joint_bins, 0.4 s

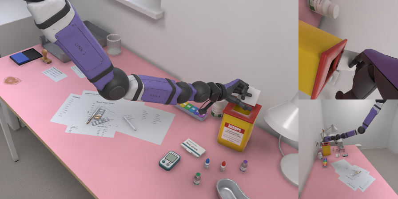R joints 23 21 56 -2 -3 -79, 639 -286 973, 48 -81 -34, 86 51 -1, 41, tips 15 6 121, 15 89 121, 7 36 86, -9 31 77, -18 32 69. Torso joints 456. Base. Camera -314 -665 1732, 56 53 -63, 71 -70 4

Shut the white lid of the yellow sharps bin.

125 132 149 135 87 158 118 128 127 128 128 128 128 128 128 128 128 128 128 128 128 128 128 128 128 128
